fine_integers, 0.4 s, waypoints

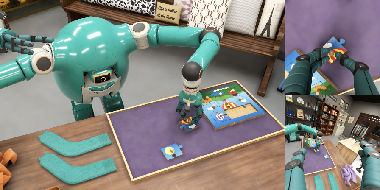R 368 -234 439, 53 84 -12, 81 -46 36, 126, tips 0 -75 146, 12 74 147, -12 74 147. L 525 248 46, 4 4 -100, -70 -71 -5, 14, tips 0 16 146, 12 -16 147, -12 -15 147. Base. Camera 1187 -259 873, -69 31 -65, 42 91 -2
36819,-23378,43909,-16068,-13237,-17554,12610,0,-7489,14558,1151,7362,14674,-1151,7362,14674,52507,24835,4579,-28618,11696,-357,1398,0,1562,14589,1151,-1620,14698,-1152,-1472,14695,0,0,0

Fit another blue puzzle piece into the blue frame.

36811,-23382,43922,-16046,-13248,-17567,12610,0,-7487,14559,1152,7360,14675,-1151,7360,14675,52480,24852,3485,-28611,11702,-362,0,0,755,14592,1151,-799,14624,-1151,-684,14703,0,6,-1
